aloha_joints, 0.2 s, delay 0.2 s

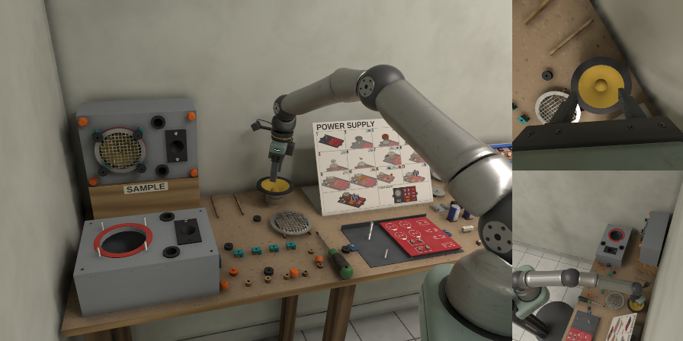R joints 49 64 10 55 -7 59 -45, 555 -477 110, 8 1 -100, 7 -100 0, 68. Torso joints 566. Base. Camera 295 597 670, 26 -85 -45, -95 -31 4
[0.848, 1.113, 0.181, 0.965, -0.118, 1.021, -0.777, 0.62, 0.566, 0.000, 0.000, 0.000]

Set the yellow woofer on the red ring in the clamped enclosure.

[0.854, 1.155, 0.178, 0.952, -0.118, 0.988, -0.786, 0.62, 0.566, 0.000, 0.000, 0.000]
